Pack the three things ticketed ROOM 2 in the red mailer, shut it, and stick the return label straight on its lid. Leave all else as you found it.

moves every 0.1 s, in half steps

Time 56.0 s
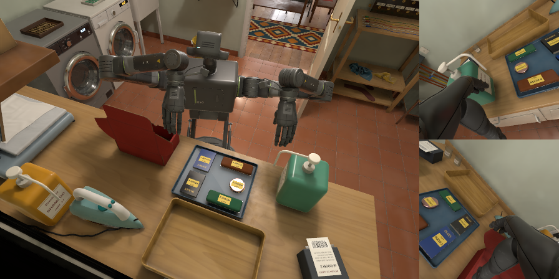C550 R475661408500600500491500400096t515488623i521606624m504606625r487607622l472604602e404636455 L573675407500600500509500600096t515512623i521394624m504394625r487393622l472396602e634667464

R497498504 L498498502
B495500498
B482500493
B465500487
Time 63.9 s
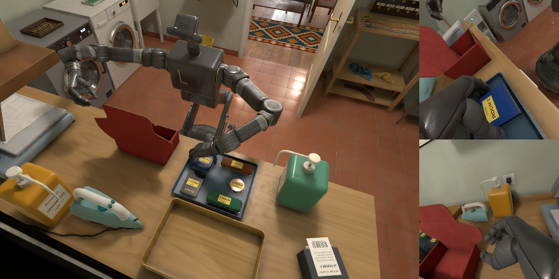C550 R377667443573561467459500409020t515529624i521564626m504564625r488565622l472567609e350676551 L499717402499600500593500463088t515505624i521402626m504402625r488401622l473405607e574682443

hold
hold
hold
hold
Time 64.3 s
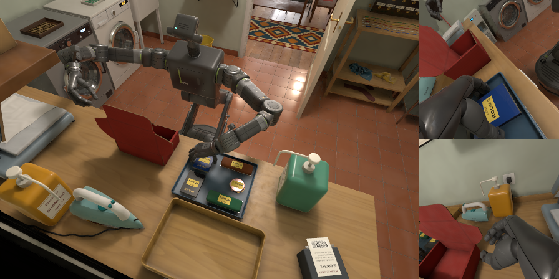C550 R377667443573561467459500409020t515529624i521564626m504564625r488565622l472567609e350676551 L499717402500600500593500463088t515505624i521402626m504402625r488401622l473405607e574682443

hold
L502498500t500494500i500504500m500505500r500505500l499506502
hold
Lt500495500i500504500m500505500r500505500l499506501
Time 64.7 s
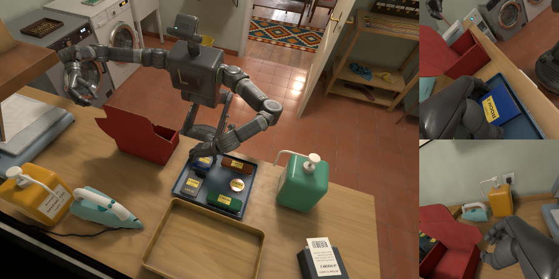C550 R377667443573561467459500409020t515529624i521564626m504564625r488565622l472567609e350676551 L500717402500600500593500463080t515500624i521405626m504405625r488405622l473412610e574682443

Lt500495500i500504500m500505500r500505500l499502500
Lt500494500i500504500m500505500r500505500l499499499
Li500504500m500505500r500505500l499498499
Lt499500500i500499500m500505500r500501500l499497498
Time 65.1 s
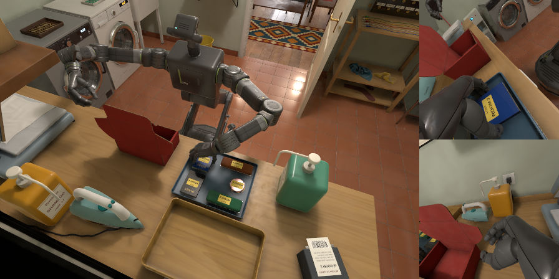C550 R377667443573561467459500409020t515529624i521564626m504564625r488565622l472567609e350676551 L500717402500600500593500463073t516497624i521409626m504409625r488410621l473417611e574682443

Lt499493500i500502500m500501500l499494498
Lt500485500i500505500m500502500r500501500
Lt501479499i500509500m500503500r500502500
L502484502m500505500r500503500
L502458502t500481499i500510500m500507500l500498499
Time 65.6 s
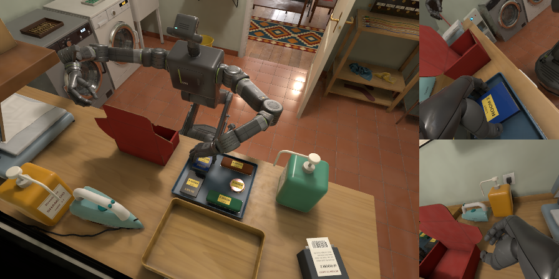C550 R377667443573561467459500409020t515529624i521564626m504564625r488565622l472567609e350676551 L500717402500600500593500463070t516494624i521409625m504409625r487410621l473415610e574682443

L500432502500494500500
L495424505500484500500
L494432507500470500500
L493446507498452500500e527472520
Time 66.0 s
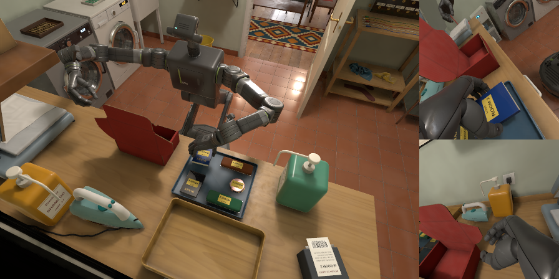C550 R377667443573561467459500409020t515529624i521564626m504564625r488565622l472567609e350676551 L499704403501600500596500473070t516495624i521410625m504410625r487410621l474417611e574677444

L493458507498440500500
L492464509500436500500
L490466508500434502500
L486468509500434502500
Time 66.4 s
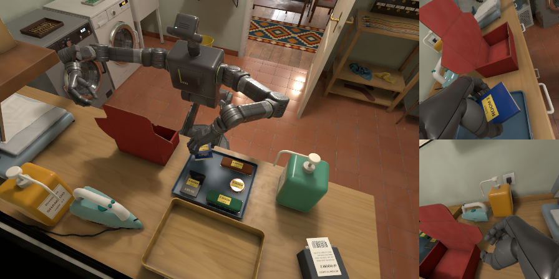C550 R377667443573561467459500409020t515529624i521564626m504564625r488565622l472567609e350676551 L497697404501600500599499510070t516495624i521410625m504410625r487410621l474417611e580672448

L482472511500434500500
Re500500500 L475474511500436500500e499468506
L462476515500436500500e482460498
L440476523500440502500
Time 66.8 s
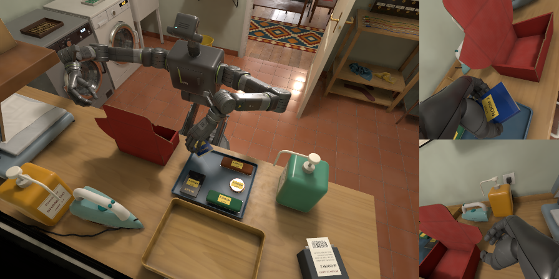C550 R377667443573561467459500409020t515529624i521564626m504564625r488565622l472567609e350676551 L493692405501600500585500553070t516495624i521410625m504410625r487410621l474417611e580666449

L414482530500448500500
L391488533500458500500
L378496537500462500500e388448469
L374500538500464500500e376446477
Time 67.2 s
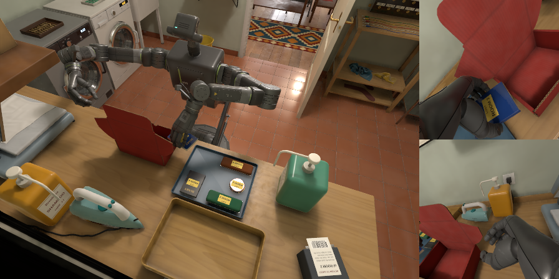C550 R377667443573561467459500409020t515529624i521564626m504564625r488565622l472567609e350676551 L475689411501600500563500578070t516495624i521410625m504410625r487410621l474417611e563657444

L378500537500466502500
L387498534500470502500
L406502530500474500500
L430500523500480500500
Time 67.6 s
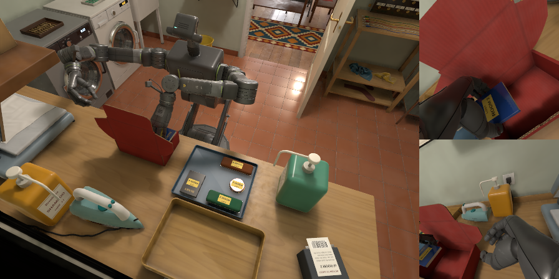C550 R376667443573560467459500409020t515529624i521564626m504564625r488565622l472567609e350676551 L448690419501600500542499591070t516495624i521410625m504410625r487410621l474417611e538650442

L456498514500488502500
L482498507500494502500
hold
hold
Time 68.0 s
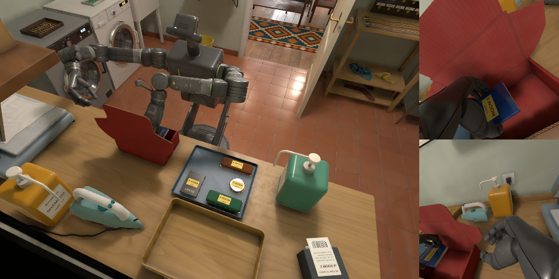C550 R376667443573561467459500409020t515529624i521564626m504564625r488565622l472567609e350676551 L442690420500600500536500593070t516495624i521410625m504410625r487410621l474416611e531649442

hold
L501526494e496506497
L500556488
L502580490t498481499
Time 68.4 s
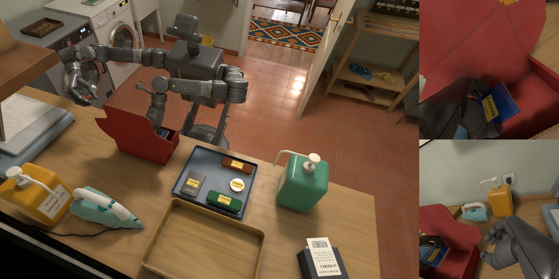C550 R376667443573561467459500409020t515529624i521564626m504564625r488565622l472567609e350676551 L442693420500600500536500593070t516495624i521410625m504410625r487410621l474416611e531650442

L503584495
L504584501
L502572502e496530489
L502554502
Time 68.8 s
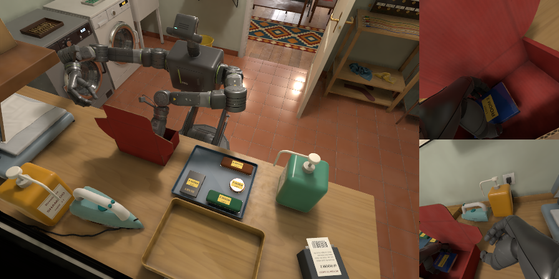C550 R376667443573561467459500409020t515529624i521564626m504564625r488565622l472567609e350676551 L442712418500600500536500593070t514495624i521410625m504410625r487410621l474416611e531658438

L502536502
L504518501t501481499l499497499
hold
hold
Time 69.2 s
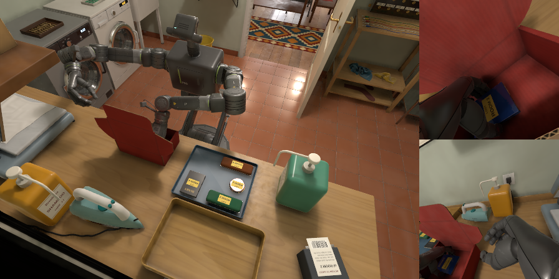C550 R376667443573561467459500409020t515529624i521564626m504564625r488565622l472567609e350676551 L442717418500600500536500593070t515495624i521410625m504410625r487410621l473416611e531660438

hold
Lt500490500i500505500m500503500r500502500l500498500
Lt499500500i500501500m500501500r500500501l500499500
Lt500501500i500499500m500499500r500499500
Lt500501500i500498500m500498500r500498500l500499500
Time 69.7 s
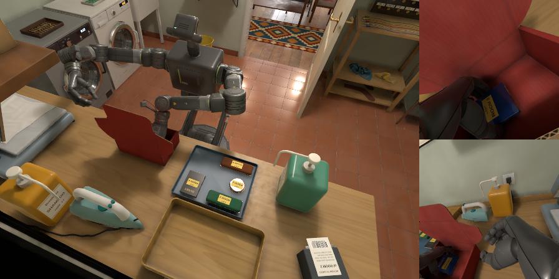C550 R376667443573561467459500409020t515529624i521564626m504564625r488565622l472567609e350676551 L442717418500600500536500593073t515497624i521409625m504409625r487409622l473415611e531660438

Lt500501500i500497500m500497500r500497499l500498499
Lt500502500i500497500m500497500r500497500l500497499
Lt500503500l500497499
Lt500503500m500499500l499493498
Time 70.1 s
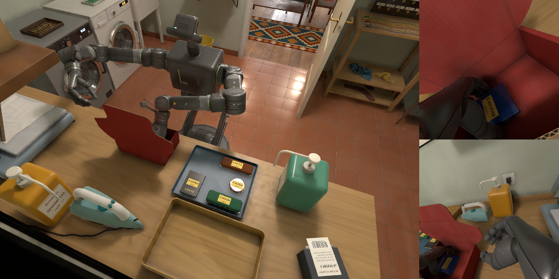C550 R376667443573561467459500409020t515529624i521564626m504564625r488565622l472567609e350676551 L442717418500600500536500593079t515499624i521405625m504406625r487406622l474415610e531660438

Li500501500l499492498
Li500501500l499492497
L502484502l499495498
L502456502
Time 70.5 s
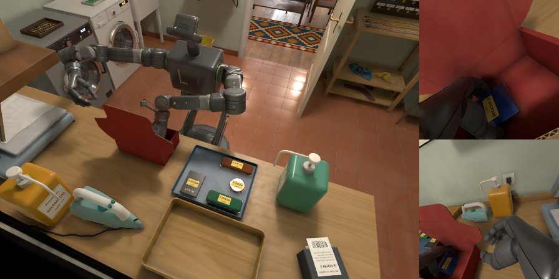C550 R376667443573561467459500409020t515529624i521564626m504564625r488565622l472567609e350676551 L442716418500600500536500593080t515501624i521406625m504406625r487406622l472406607e531660438

L502426502l500499500
L504406503t500499500e499458516
L512400502l500499500e507456518
L525400499e517458518
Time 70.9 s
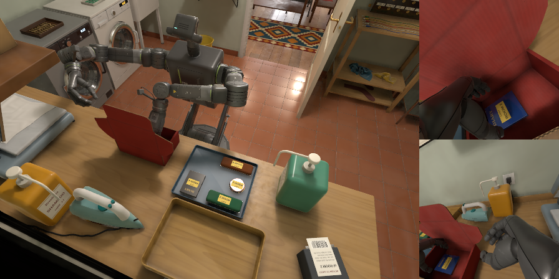C550 R376667443573560467459500409020t515529624i521564626m504564625r488565622l472567609e350676551 L443698419500600500536500593079t515500624i521406625m504406625r487406622l472405607e532653441

L553422490e542472513
L590452478e580490508
L619480469e609510506
L629488467e614518511
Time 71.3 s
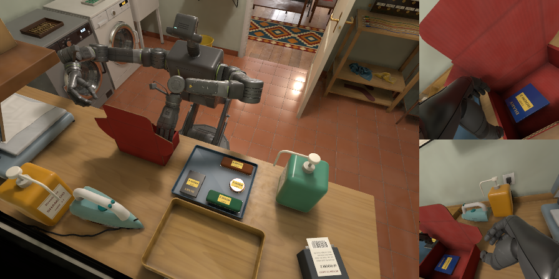C550 R377667443573560467459500409020t515529624i521564626m504564625r488565622l472567609e350676551 L461689414500600500536500593079t515500624i521406625m504406625r487406622l472405607e547650443

L627492469e613526517
L627494467e607528524
L624496462e598530528
L624498454
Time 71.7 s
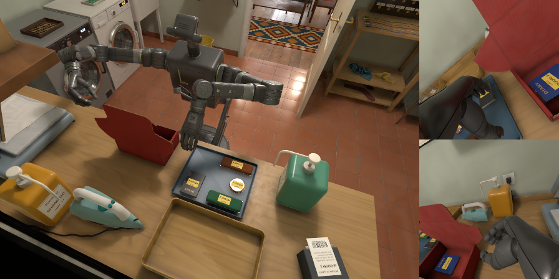C550 R376667443573560467459500409020t515529624i521564626m504564625r488565622l472567609e350676551 L486688406500600500536500593079t515500624i521406625m504406625r487406622l472405607e569655447

L617504444
L614510433
L605516425
L602518421e539526520
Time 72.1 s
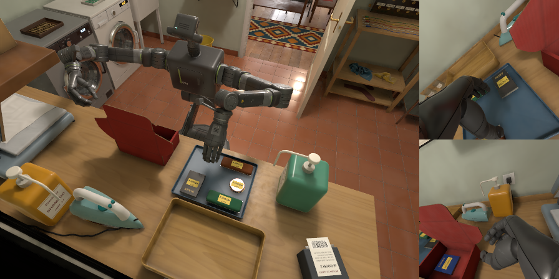C550 R377667443573561467459500409020t515529624i521564626m504564625r488565622l472567609e350676551 L508691392500600500536500593079t515500624i521406625m504406625r487406622l472405607e582664452

L598520420
L598520418498500500500
L594530421
L584540429
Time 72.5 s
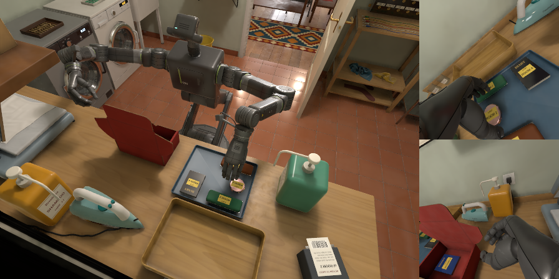C550 R377667443573561467459500409020t515529624i521564626m504564625r488565622l472567609e350676551 L527696376500600500536500593079t515500624i521406625m504406625r487406622l472405607e587668454

L566548446
L539550469
L517538489e507508504
L504520499
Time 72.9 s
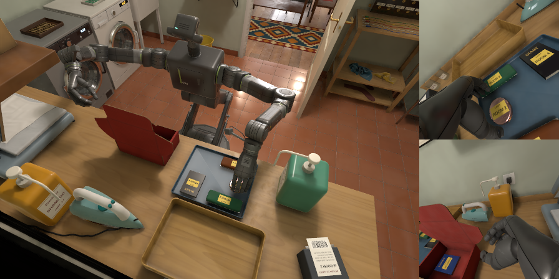C550 R377667443573561467459500409020t515529624i521564626m504564625r488565622l472567609e350676551 L535706370500600500536500593079t515500624i521406625m504406625r487406622l472405607e588672454

hold
hold
hold
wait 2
L500520502
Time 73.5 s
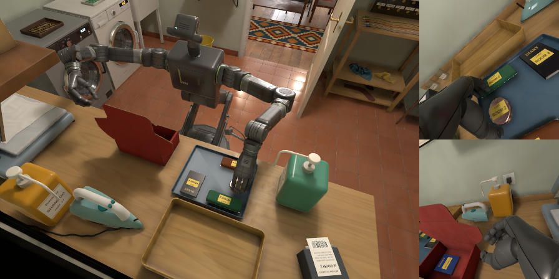C550 R377667443573561467459500409020t515529624i521564626m504564625r488565622l472567609e350676551 L534706370500600500536500593079t515500624i521406625m504406625r487406622l472405607e588672455

L502542502
L502556500
L502550500
L502530502
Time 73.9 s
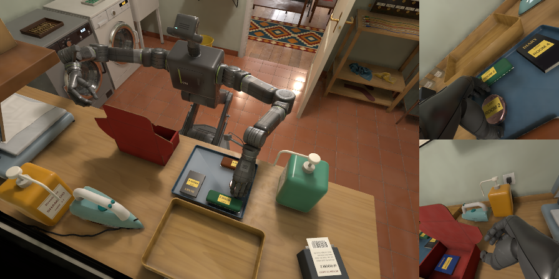C550 R377667443573561467459500409020t515529624i521564626m504564625r488565622l472567609e350676551 L534715369500600500536500593079t515500624i521406625m504406625r487406622l472405607e589675455

hold
L500498502
hold
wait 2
Lt500496500i500504500m500503500r500503500l500503501
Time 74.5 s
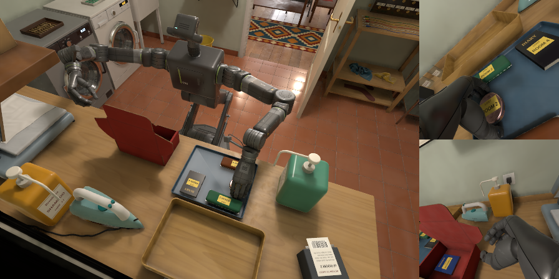C550 R377667443573561467459500409020t515529624i521564626m504564625r488565622l472567609e350676551 L534717369500600500536500593079t515500624i521406625m504406625r487406622l472405607e590676455

Lt500494500i500506500m500505500r500505500l500505502
Lt500494500i500506500m500505500r500505500l500505502
Lt500494500i500506500m500505500r500505500l500505500
Lt500495500i500506500m500505500r500505500
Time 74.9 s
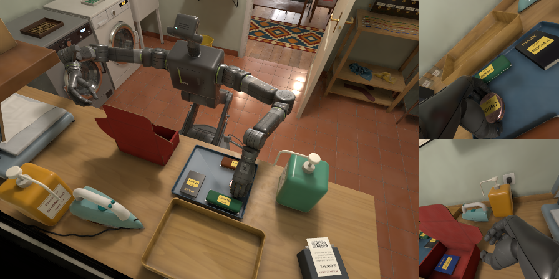C550 R377667443573561467459500409020t515529624i521564626m504564625r488565622l472567609e350676551 L534717369500600500536500593067t515494624i521413625m504411625r487411622l473412610e590676455

Lt500495500i500506500m500505500r500505500l500503500
Lt500500501i500501500m500505500r500505500l500505500
Lm500505500r500505500
Lt500496500i500502500m501500500r500505500l500503500
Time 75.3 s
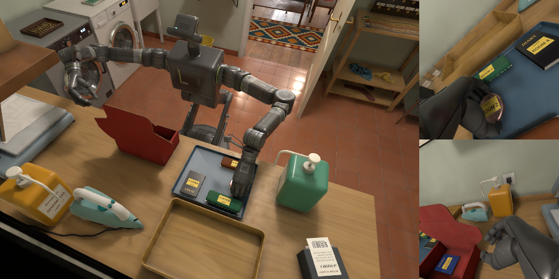C550 R377667443573561467459500409020t515529624i521564626m504564625r488565622l472567609e350676551 L534717369500600500536500593063t515493625i521416625m504416625r487418622l473419609e590676455

Lt501487499i500506500m500501500
Lt501481498i500509500m500502499
Lt501481498i500510499m500505499
L502492502i499512499m500507499r500501500l500501500
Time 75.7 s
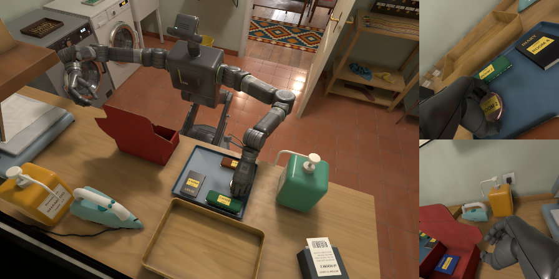C550 R377667443573561467459500409020t515529624i521564626m504564625r488565622l472567609e350676551 L534717369500600500536500593060t515489624i521415625m504415625r487421622l473419609e590676455

L499468504
L495438505
L478420520
L458420538e492468498
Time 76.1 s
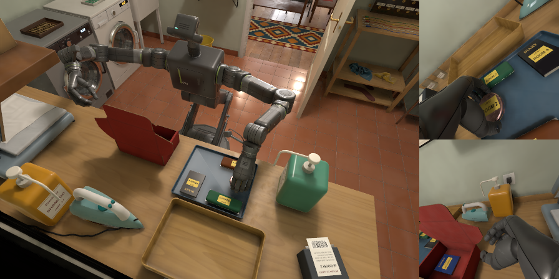C550 R377667443573561467459500409020t515529624i521564626m504564625r488565622l472567609e350676551 L533708371500600500536500593059t515490624i521416625m504415625r487421622l473420609e589674455

L430434561e488466500
L413448578
L405464587
L401458588
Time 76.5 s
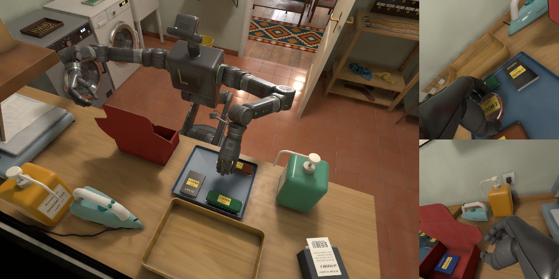C550 R377667443573561467459500409020t515529624i521564626m504564625r488565622l472567609e350676551 L517697385500600499536500593059t515490624i521416625m504415625r487421622l473420609e587668454

L401464586e463464482
L397466583e453460478
L390472578e438456473
L386478571e422454470
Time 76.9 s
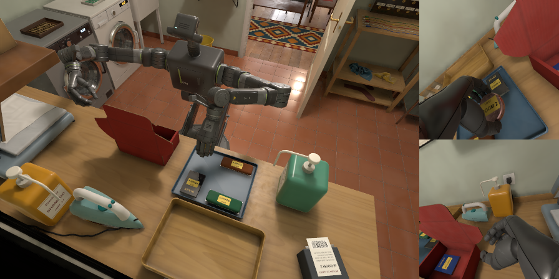C550 R377667443573561467459500409020t515529624i521564626m504564625r488565622l472567609e350676551 L496690401500600499536500593059t515490624i521416625m504415625r487421622l473420609e578660450

L382488560
L375494552
L373496544
L373500542e384470478
